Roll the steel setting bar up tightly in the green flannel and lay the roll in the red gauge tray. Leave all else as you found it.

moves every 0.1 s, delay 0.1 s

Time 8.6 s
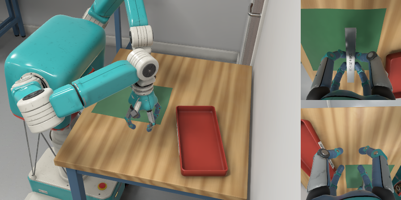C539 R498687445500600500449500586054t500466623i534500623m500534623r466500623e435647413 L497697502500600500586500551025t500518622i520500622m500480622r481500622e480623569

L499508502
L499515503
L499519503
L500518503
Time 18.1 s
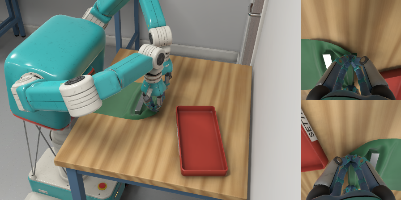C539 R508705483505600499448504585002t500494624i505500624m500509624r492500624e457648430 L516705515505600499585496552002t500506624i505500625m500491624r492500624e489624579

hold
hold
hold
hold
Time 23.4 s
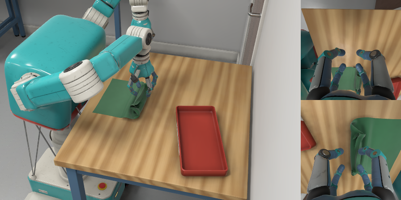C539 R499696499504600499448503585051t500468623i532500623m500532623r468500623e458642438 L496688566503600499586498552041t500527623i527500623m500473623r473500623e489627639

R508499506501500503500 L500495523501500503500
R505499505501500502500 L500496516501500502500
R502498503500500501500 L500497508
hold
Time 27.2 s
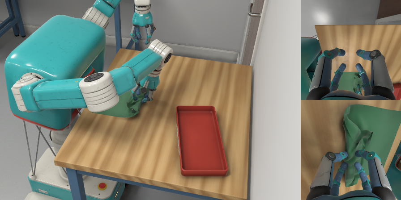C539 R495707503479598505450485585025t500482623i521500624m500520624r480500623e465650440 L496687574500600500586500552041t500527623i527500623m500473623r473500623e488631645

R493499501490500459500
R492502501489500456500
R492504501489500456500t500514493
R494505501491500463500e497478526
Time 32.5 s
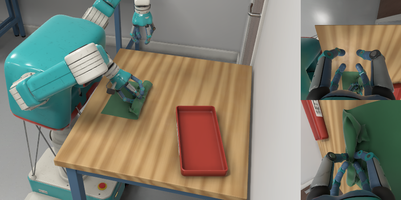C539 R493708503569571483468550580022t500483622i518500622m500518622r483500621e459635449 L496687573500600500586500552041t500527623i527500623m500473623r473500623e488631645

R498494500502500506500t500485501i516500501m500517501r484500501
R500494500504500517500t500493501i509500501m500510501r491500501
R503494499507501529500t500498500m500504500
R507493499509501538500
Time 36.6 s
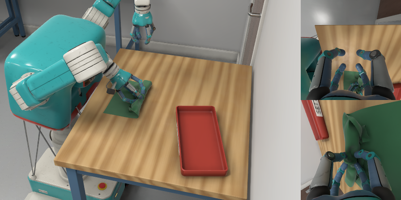C539 R493708503569571484468550580027t500480621i520500622m500520622r480500622e459634450 L496687573500600500586500552041t500527623i527500623m500473623r473500623e488631645

R499493500503500512500t500485502i514500501m500514501r486500501
R501493499506501523500t500491501m500512501
R506493498508501533500i505500500m500506500r495500500
R509494498510500540500m500502500r499500500
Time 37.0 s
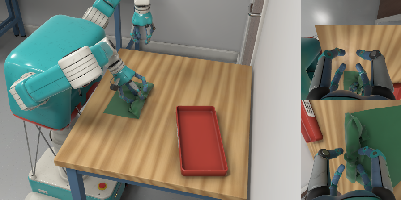C539 R493706503542590489456531584053t500467623i533500623m500534623r467500623e456636441 L496687573500600500586500552041t500527623i527500623m500473623r473500623e488631645

R510496498511499544500
R509501498511499543500m500499500
R506504500509500537500
R502504500507500529500
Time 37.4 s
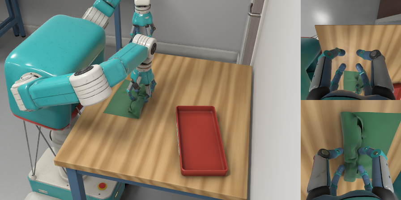C539 R495706503481598505450486585053t500467623i533500623m500533623r467500623e465650441 L496687573500600500585500552041t500527623i527500623m500473623r473500623e488631645

R500501500504500516500
R499500500
hold
hold
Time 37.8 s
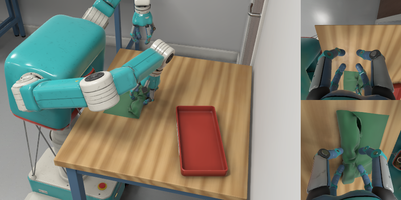C539 R495707503467594508452476584053t500467623i533500623m500533623r467500623e468654442 L496687574500600500586500552041t500527623i527500623m500473623r473500623e488631645

R499501500t500504500i497500500m500496500r503500500
R499502500t500512500i489500500m500488500r511500500
R499501500t500512500i489500500m500488500r511500500
R499500500t500512500i489500500m500488500r512500500
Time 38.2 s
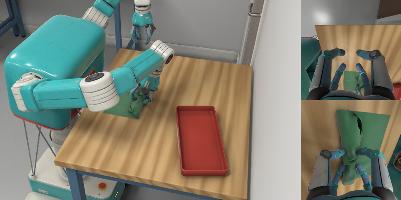C539 R495708503467594508452476585035t500476623i526500623m500525623r474500623e468654442 L496687573500600500586500552041t500527623i527500623m500473623r473500623e488631645

Rt500505500i489500500m500494500r510500500
Rt500505500i495500500m500494500r505500500
Rt500505499i494500499m500494499r506500499
R498498501499499498500t500506498i492500497m500492497r508500497
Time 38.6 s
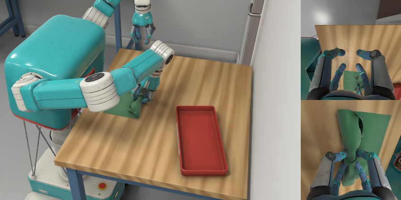C539 R495708503467594508452476585027t500480624i521500624m500520625r479500624e468654442 L496687573500600500586500552041t500527623i527500623m500473623r473500623e488631645

R498497501497499488500t500512495i484500493m500484493r516500493
R498496501495500476500t500517492i477500488m500477488r523500488
R495496501492500466500t500516492i477500488m500477488
R493496501490500460500t500516492
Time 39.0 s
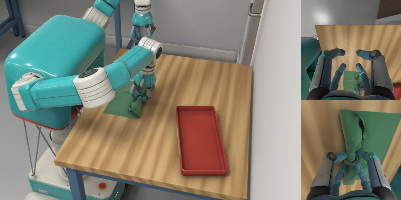C539 R495708503500600500448500585023t500482624i519500623m500519624r481500623e462646439 L496687573500600500586500552041t500527623i527500623m500473623r473500623e488631645

R491498502489500457500
R491501502490500458500
R492502503492500463500r521500489
R495503502494500472500e511499522
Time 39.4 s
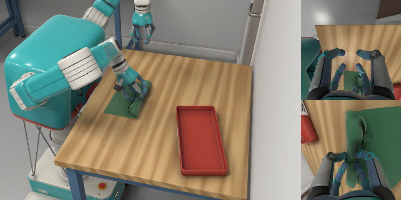C539 R493708503558580486462542582023t500482624i519500623m500518623r481500623e456633446 L496687574500600500586500552041t500527623i527500623m500473623r473500623e488631645

R498502501496500484500e513508512
R500500500499500495500
R500500500
hold
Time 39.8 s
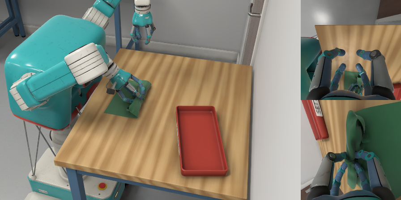C539 R493708503569570484468550580023t500482624i519500623m500518623r481500623e459635449 L496687574500600500586500552041t500527623i527500623m500473623r473500623e488631645

Rt500515492i479500490m500479489
R500499500t500508495i487500494m500487493r513500493
R499498500t500495498i502500498m500503498r498500498
R498497500t500486500i513500501m500514500r487500500
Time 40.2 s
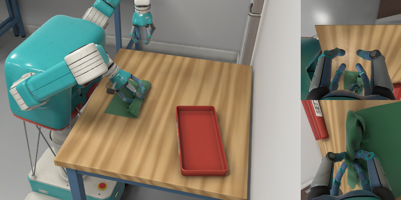C539 R492708503569571483468550580026t500480623i519500622m500519623r480500623e459635449 L496687574500600500586500552041t500527623i527500623m500473623r473500623e488631645

R498495501500500501500t500486500i515500501m500515500r486500500
R499494500503500511500i513500501m500513501r487500500
R501493500506501523500t500496500i507500500m500506500r494500500
R505493498508501534500i502500500r498500500
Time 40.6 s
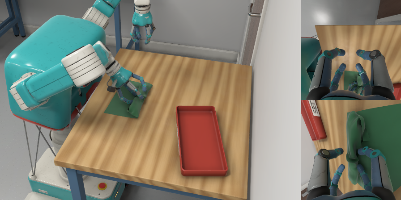C539 R492706503555582486461540583053t500466623i533500623m500533623r466500623e457636444 L496687573500600500586500552041t500527623i527500623m500473623r473500623e488631645

R508494498510500541500
R510497498511499543500
R509501499511499543500
R505504500509500538500t500501500
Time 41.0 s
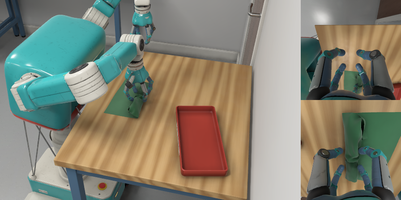C539 R494706503493600501448495585054t500466623i533500623m500534623r466500623e463648439 L496687573500600500586500552041t500527623i527500623m500473623r473500623e488631645

R502504500507500528500
R500502500504500516500
hold
R499499500500500500500
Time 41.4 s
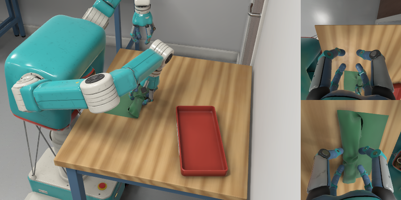C539 R494707503466594508452475584053t500467623i533500623m500534623r466500623e468655442 L496687573500600500586500552041t500527623i527500623m500473623r473500623e488631645

hold
R499499500t500504500i496500500m500496500r504500500
R498501501t500512500i488500500m500488500r512500500
R497502501t500512500i488500500r512500500
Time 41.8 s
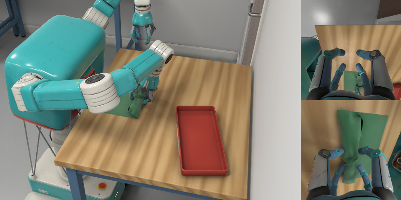C539 R494708503467594508452476584045t500472623i530500623m500530623r470500623e468655441 L496687574500600500586500552041t500527623i527500623m500473623r473500623e488631645

R497502500t500513500i487500500m500488500r512500500
R498500500t500506500i494500500m500490500
Rt500502499i498500499m500499500r506500500
Rr508500499
